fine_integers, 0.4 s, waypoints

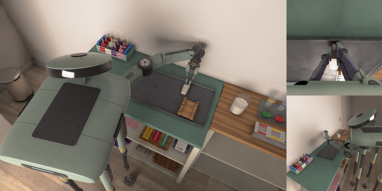R 656 -484 30, -22 5 -97, -21 -98 0, 10. Base. Camera -370 -362 1124, 60 12 -79, 22 -98 2
65578,-48447,3017,-30774,3269,3551,1045,0,0,0

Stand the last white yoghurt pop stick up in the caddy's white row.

65580,-48452,3712,-30776,3263,3550,707,0,6,0
